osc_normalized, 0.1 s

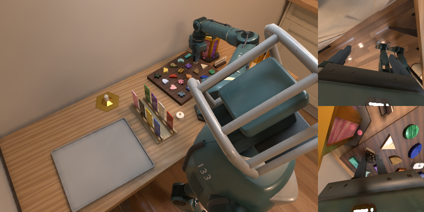R 106 -751 57, 0 0 -100, -50 86 0, 27. L 311 362 233, 0 0 -100, 0 -100 0, 110. Base. Camera 208 295 922, 6 -62 -78, -99 -10 0

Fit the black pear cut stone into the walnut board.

[0.002, 0.002, -0.014, 0.000, 0.000, -0.007, 1.00, 0.000, 0.000, 0.000, 0.000, 0.000, 0.000, -1.00, 0.000, 0.000, 0.000]
